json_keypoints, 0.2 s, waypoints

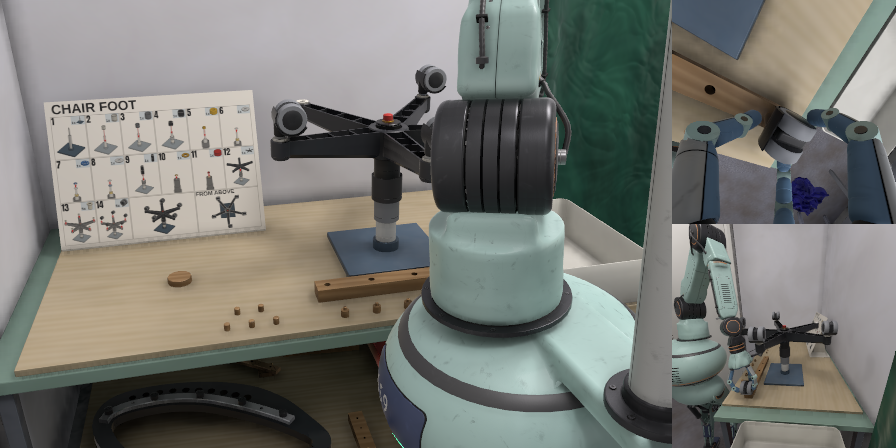R -250 -373 75, -14 -21 -97, -99 1 14, 60, tips 0 -37 146, 33 19 146, -33 19 146. Base. Camera 294 576 581, -21 -89 -40, -97 24 -2
{"arm": {"points": [-233.4, -347.7, 191.2, -210.2, -373.3, 69.5, -289.1, -372.1, 80.3], "thumb": [0.0, -37.5, 146.4], "index": [33.2, 18.8, 146.4], "middle": [-33.0, 18.7, 146.5]}, "base": [0.0, 0.0, 0.000]}

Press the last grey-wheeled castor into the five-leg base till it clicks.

{"arm": {"points": [-231.9, -347.6, 191.4, -213.7, -373.4, 70.4, -283.5, -372.4, 80.2], "thumb": [0.0, -32.5, 146.4], "index": [29.3, 16.8, 146.4], "middle": [-29.0, 16.7, 146.5]}}
